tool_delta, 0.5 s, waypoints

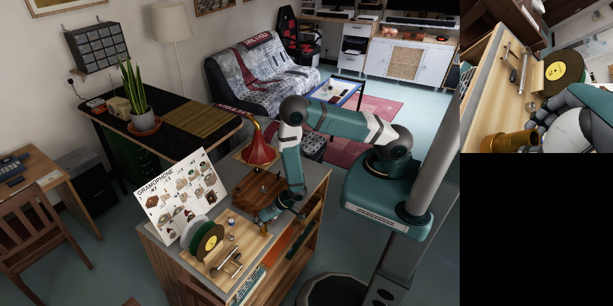R 78 993 791, -12 94 33, -94 0 -33, 18, tips 15 29 124, 24 62 126, 7 61 125. Base. Camera 1107, -4 60 80, 100 7 0

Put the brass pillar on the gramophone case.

R467499418500500501484t502525491i498487495m498488494 B500500500
